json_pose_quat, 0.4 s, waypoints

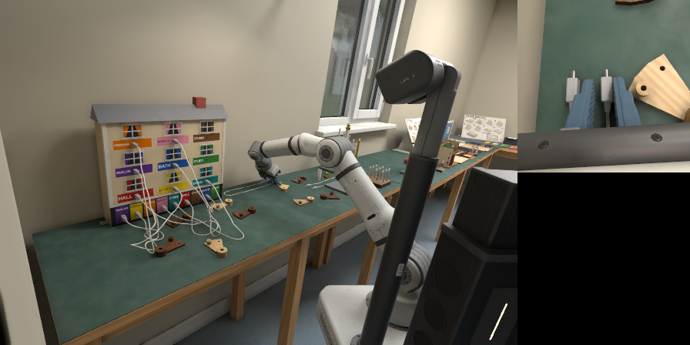R 681 302 776, 45 -47 -76, -76 -64 -5, 19. Base. Camera -578 539 1246, 94 -12 -32, -10 -99 9
{"arm": {"position": [0.681, 0.302, 0.776], "rotation": [0.122, 0.847, -0.404, 0.323], "gripper": 0.019}, "base": [0.000, 0.000, 0.000]}

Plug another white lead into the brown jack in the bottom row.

{"arm": {"position": [0.681, 0.301, 0.775], "rotation": [0.123, 0.848, -0.404, 0.321], "gripper": 0.000}}
